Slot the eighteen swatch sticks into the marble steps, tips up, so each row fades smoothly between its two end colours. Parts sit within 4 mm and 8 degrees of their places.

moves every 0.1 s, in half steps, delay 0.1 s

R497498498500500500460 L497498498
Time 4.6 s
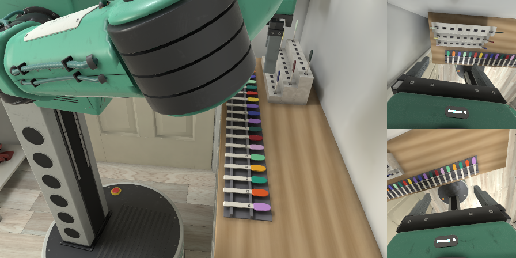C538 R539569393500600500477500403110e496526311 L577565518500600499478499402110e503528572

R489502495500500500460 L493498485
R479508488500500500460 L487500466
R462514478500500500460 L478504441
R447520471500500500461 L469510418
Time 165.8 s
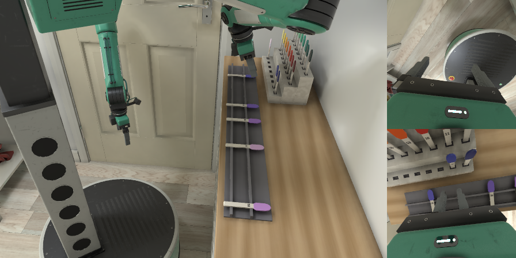C538 R554628486537593495489499401027e556545404 L424725520501600500548499413110e410593569

R478504538504500539500
R479506541506500541500
R479506541507500539500
R483508539505500538500
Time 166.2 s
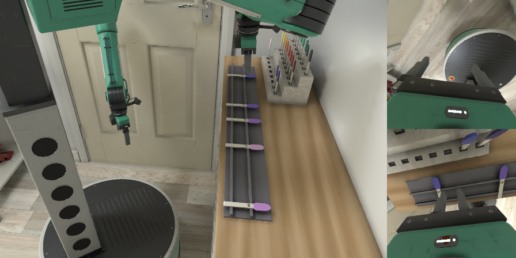C538 R549629495505600499489500401027e554548407 L424725520501600500548499413110e410593569

R483510539505500538500
R482514536504500539500
R485518529504500539500
R488520521504500537500
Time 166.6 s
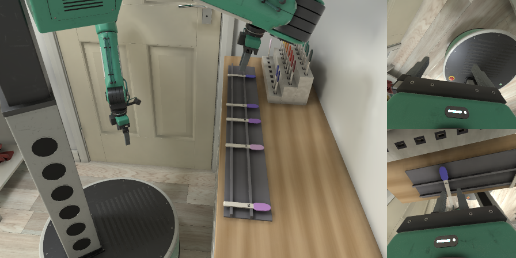C538 R545632504477597502489500401027e552553412 L424725520501600500548499413110e410593569

R494518513504500532500
R497514505505500525500
R497510501505500518500
R498504499502500511500
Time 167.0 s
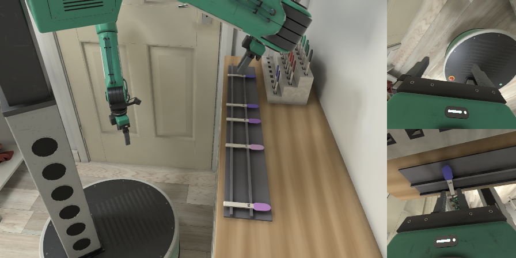C538 R544636506456590505489500401027e548560416 L424725520501600500548499413110e410593569

hold
hold
hold
hold
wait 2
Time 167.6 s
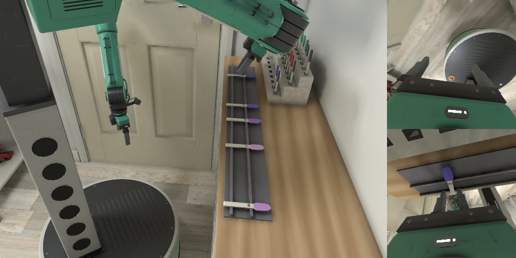C538 R544636506453588505489500401027e547561417 L424725520501600500548499413110e410593569

hold
R498498496
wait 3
R499510497
R499522497e496504509
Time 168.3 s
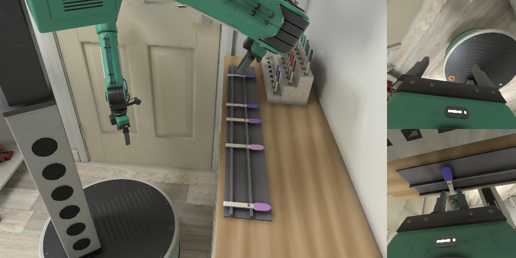C538 R544636506453588505489500401027e547561417 L424725520501600500548499413110e410593569

R499524497
R501518498
R497514498
R497508498
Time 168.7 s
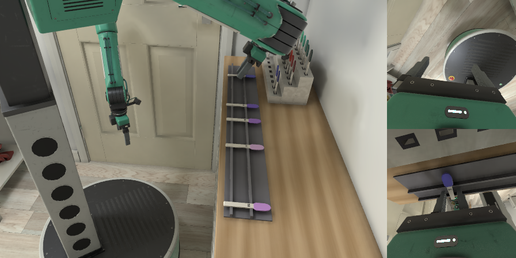C538 R544641506453588505489500401027e546562418 L424725520501600500548499413110e410593569

hold
hold
R501498498500500500481
hold
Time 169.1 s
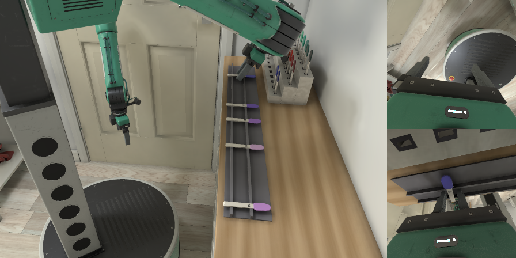C538 R544642506453588505489500401027e546563418 L424725520501600500548499413110e410593569

hold
hold
R497496498499500497500
R498490496499500487496
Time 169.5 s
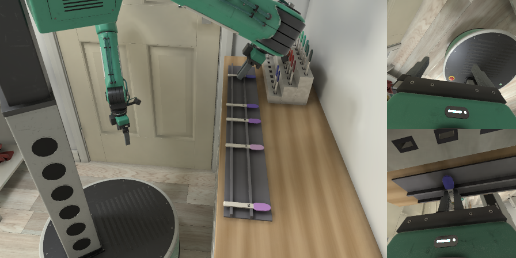C538 R544642506453588505489500401011e546563419 L424725520501600500548499413110e410593569

R501482496498500474500
R503470495497500466500
R504462491496500463500
R509458487496500461500
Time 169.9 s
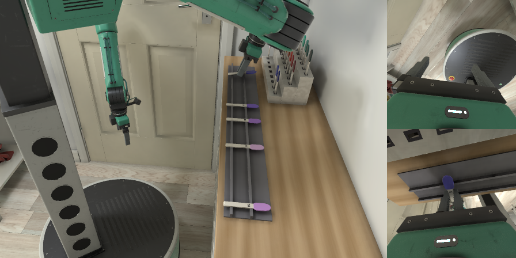C538 R545638505471596503489500401011e548559416 L424725520501600500548499413110e410593569

R513460482496500461500
R517464475495500462500
R519466472495500462500
R522470472496500461500e513462495
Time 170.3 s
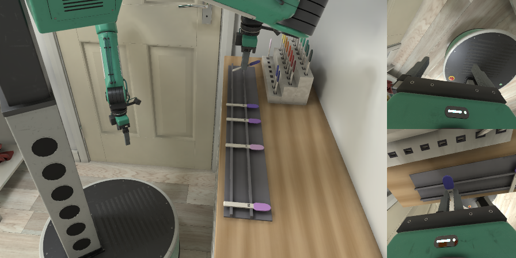C538 R548630501499600500489500401011e553550412 L424725520501600500548499413110e410593569

R523472470496500461500
R525474471495500462500
R528478471495500462500
R531480473496500461500
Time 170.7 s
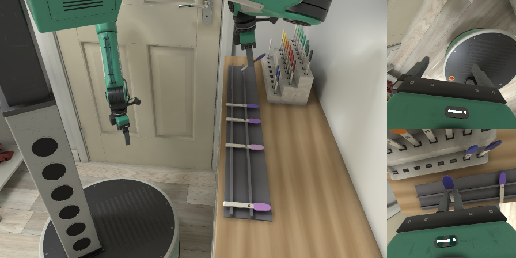C538 R553624496527596497489500401011e555543411 L424725520501600500548499413110e410593569

R536482476496500461500
R540486481496500461500e501486516
R542490485496500461500e500490522
R544494489496500461500e496498527
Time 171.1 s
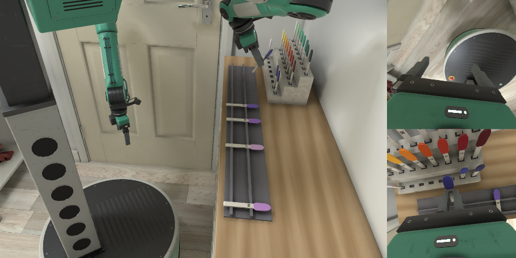C538 R560622492550586494489500401011e556540412 L424725520501600500548499413110e410593569

R542500492496502461500e493506531
R539506493496500461500
R533510494496500461500
R523512494495500465500
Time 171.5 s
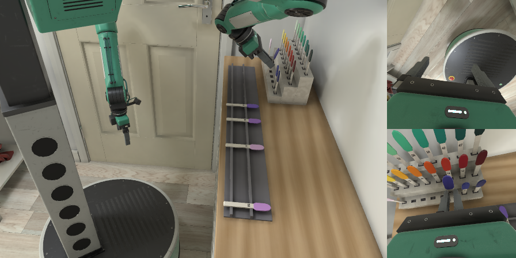C538 R570622490575565491489499401011e555541417 L424725520501600500548499413110e410593569

R514512497497500469500
R509508497497500476500
R504506498499500484500
R502504497
